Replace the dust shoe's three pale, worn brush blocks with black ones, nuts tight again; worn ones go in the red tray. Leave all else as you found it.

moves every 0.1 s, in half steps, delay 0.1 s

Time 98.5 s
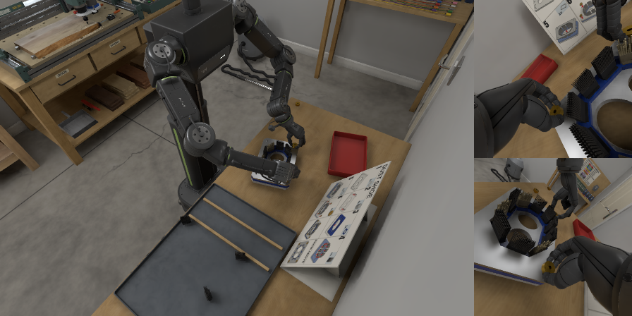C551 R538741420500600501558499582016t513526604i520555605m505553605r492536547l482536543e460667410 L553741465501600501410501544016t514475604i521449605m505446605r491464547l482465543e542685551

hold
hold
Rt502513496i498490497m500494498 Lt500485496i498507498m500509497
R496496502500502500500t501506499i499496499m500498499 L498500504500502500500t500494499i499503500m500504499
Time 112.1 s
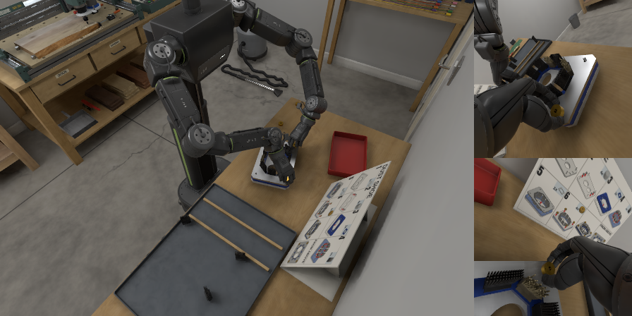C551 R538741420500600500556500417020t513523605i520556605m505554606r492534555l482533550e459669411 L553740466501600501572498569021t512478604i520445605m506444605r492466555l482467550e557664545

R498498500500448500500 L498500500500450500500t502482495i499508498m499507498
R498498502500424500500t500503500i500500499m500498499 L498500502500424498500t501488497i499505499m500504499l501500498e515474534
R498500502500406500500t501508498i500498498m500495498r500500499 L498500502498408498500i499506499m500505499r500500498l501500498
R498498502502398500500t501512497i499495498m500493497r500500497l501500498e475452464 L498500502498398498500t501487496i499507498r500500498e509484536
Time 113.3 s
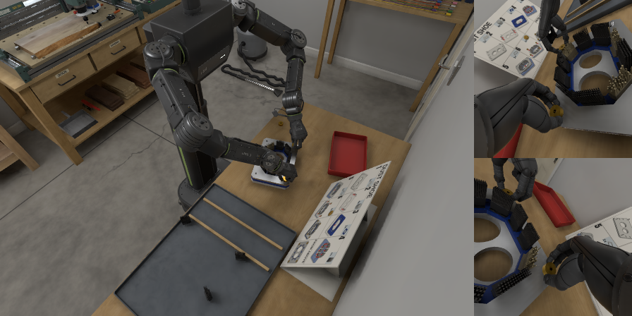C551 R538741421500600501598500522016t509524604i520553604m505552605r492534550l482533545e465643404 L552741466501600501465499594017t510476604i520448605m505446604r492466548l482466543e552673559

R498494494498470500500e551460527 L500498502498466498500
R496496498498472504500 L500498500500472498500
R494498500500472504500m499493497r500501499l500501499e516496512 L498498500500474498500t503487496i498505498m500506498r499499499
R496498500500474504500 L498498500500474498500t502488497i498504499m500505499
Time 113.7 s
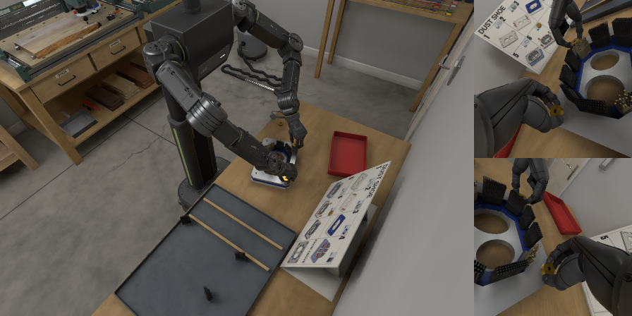C551 R538741420501600500593499538016t513524604i520554604m505551605r492534548l482534543e472638407 L552740466501600501449500586017t512476604i521448605m505446604r492465548l482465543e550676558

R496498500500476502500e508504508 L498498500500474498500t503486496m500505498
R496498500498476502500 L498498500500476500500t503485495i499506498m499506497r500499500
R496498502498474500500t501516495i499491498r500501499l500501500 L498500500500474500500t503483495i499507498m499507497
R498498502500456500500e508522510 L500498500500456500500i499508498
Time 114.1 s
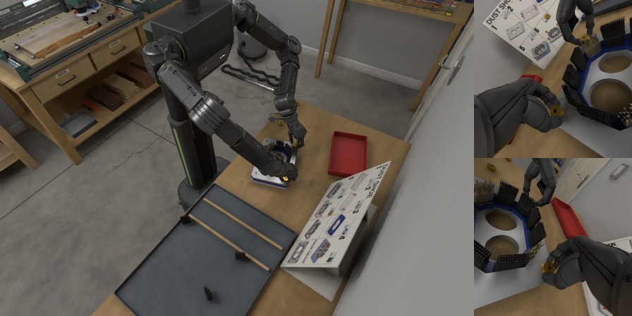C551 R538741420500600500587500550016t514525604i520555605m504551605r492535548l482534543e473639408 L552740466501600501438500578017t512476604i520447605m505446604r491464547l482465543e548679557

R498498502500432500500e506538514 L498498500500434498500t502485496i499507498m500507498
R496498502500428500500 L498498500500428498500t502483495i499507498
R496498500500440500500e508542516 L498498500498438498500
R494498500500462500500 L498500502498460498500
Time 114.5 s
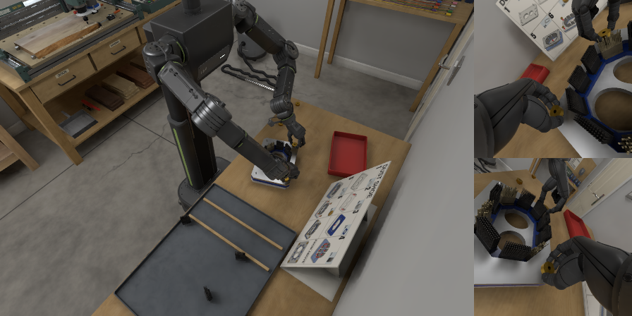C551 R538741420501600500567499574016t514524604i520555605m504551605r492536547l482535543e474644410 L552740466501600501417500556017t511476604i520448605m505446605r492464547l482465543e544684553

Rt500516495m501493497r499501500 Lm500508497
hold
R496498500 Lt503487497i499505499m500506498
Lt502488497i499504499m500505498
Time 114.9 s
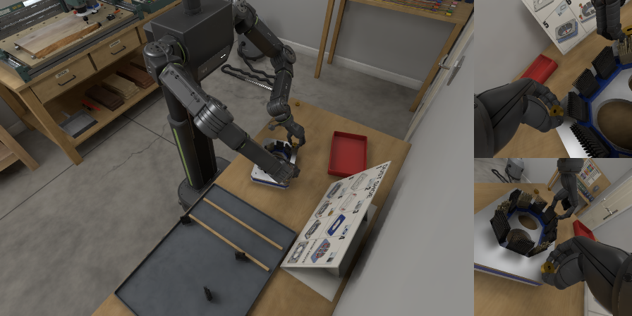C551 R538741420500600501557499582016t513525604i520555605m505552605r491536547l482535543e474646410 L552740466501600500411501545017t512476604i520448605m505446605r492464547l482465543e542685551

Li499505498m500506498
Rt500513496i498492498 Li499505498m500505498
Rt500506499i499497499m500497499 Lt501495499i500502499m500502499
R498498500498502500500t500499500i500501500m500501500e496504500 Lt500501500i500500501m499500500
R498492500498506500500t500499500m500501500e494500494 L498494502500504500500i500499500m500499500
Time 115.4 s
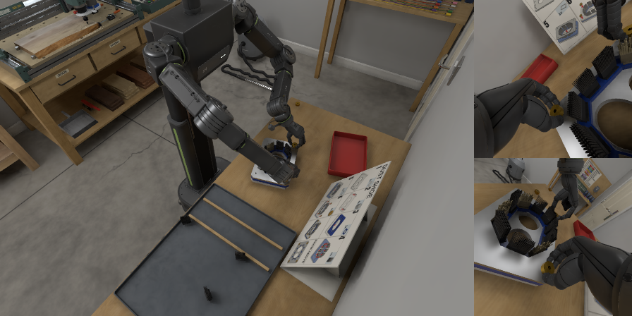C551 R538741420500600500557499582018t513524604i520556605m505553606r491536547l482535543e474646410 L552740466501600500410501544019t512477604i520446605m505445605r492464547l482465543e542685551

R498486500500512500500t500498500i500501500m500501500 L498486500502510500500t500502500i500498500m500498500
R498478500500524500500t500498500i500502500m500502500 L498480500502524500500t500502500i500498500m500498500
R496474502500538500500t500496500i500504500m500505500 L498474500500540500500t500504500i500497500m500497500
R496474504500572500500t500495500i500505500m500507499r500500503l500500502 L498476502500572500500t500503500i500496500m500498500r500500501l500500501e541452537
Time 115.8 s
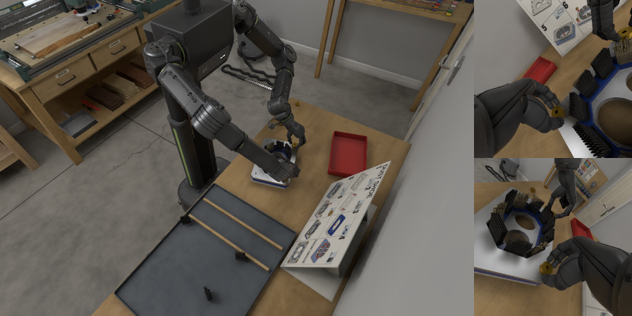C551 R538738420500600500565500576023t513521604i520559605m505556606r491536547l482535543e472643408 L552738466501600501415501553024t512479604i520444605m505442605r492464547l482465543e544684553

R496478504500608500500i500502500r500498505l500498504 L500478504502608502500r500502503l500500502e557428547
R498482506500638500500m500503500r500498506l501498505 L500484506502638502500r500501503l500501502e567406543
R496486504502654498500l500499503e496462494 L498488506502654504500t501500500r500503503l501502505
R494492502500650498500e488502492 L500490506500650504500r500501505l500501503
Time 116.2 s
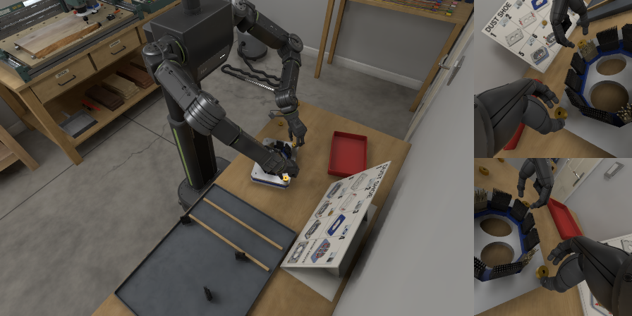C551 R539735421501600501597499523031t513518604i520561605m505562605r491534553l482533548e470634405 L552736466502600503464497593028t512481604i520441605m505441605r492466551l482466546e553672559

R490498498500640500500r500500502l500500501e476548488 L504492504498636504500l500500503e553402467
R488506498500630504500e470586493 L510494500496624502500l500500501e533436455
R486510498500628504500l501500501e486596508 L510498496498622502500l500500501
R488514500500630504500e513588528 L506502494496626504500r500500501l500500501
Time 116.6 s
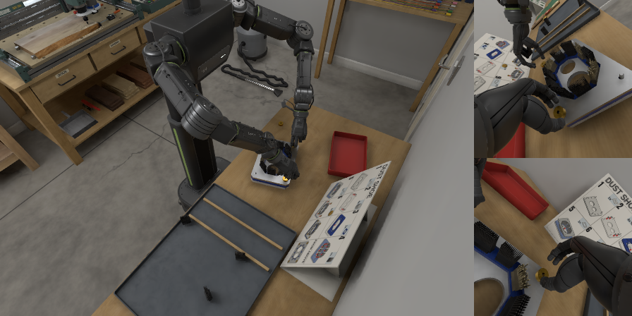C551 R539735420501600500588499452031t513518604i520561605m505562605r491534555l482533549e466643404 L553736467503600504533496594028t513481604i520441605m505441605r492466555l482467548e560660554

R490518502500604502500l500500501 L500508496496604506500
R494524504500568502500 L496516498496568506500
R498524504 L494520500496534504500
R498522502t500501500i500498500m500498500l501499501 L496518500t500499500i500502500m500501500l501501501
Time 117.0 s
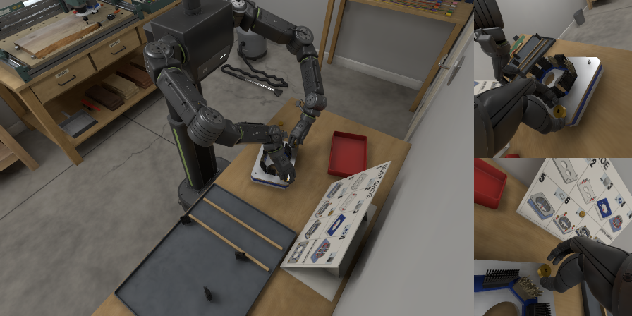C551 R538739421500600501558501418031t513518604i520561605m505562605r491534555l482533550e469651408 L553739466501600501571498571028t513481604i520441605m505441605r492466555l482467549e558663546

Rt500505500i500494500m500495500 L494512500t500495500i500505500m500505500
Rm500495500 L496506500i500505500
R498502500t500504500i500494500m500495500 Lt500496500i500506500m500505500
Rt500504500i500494500m500495500 L498500500t500501500i500506500m501500500
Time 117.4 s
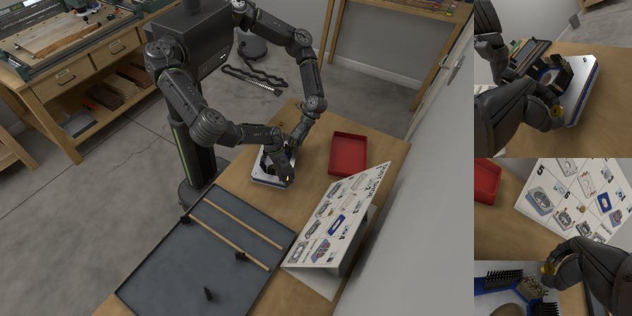C551 R537740421500600501556501417022t513522604i520555606m505556605r491534555l482532550e470653409 L553740466501600501572499569020t513478605i520445606m505445605r492466555l482468550e557664546

R498500500498490500500t500499500i499498500m500495500 L498500500500490500500t500496499i499502499m500502499
R498500502498476500500m500494500 L498500500500476500500t501488497i499504498m500505498r500500498l500500498
R498500502500452500500t500506499i499495499m500498499l500500499e486482484 L498500500500452498500t501484496i498506498m499506498
R498498502500426500500t501514496i499492497m500496497r500500498l500500498 L498500502500428498500t501487496i499505498m500505498r500500497l501500498
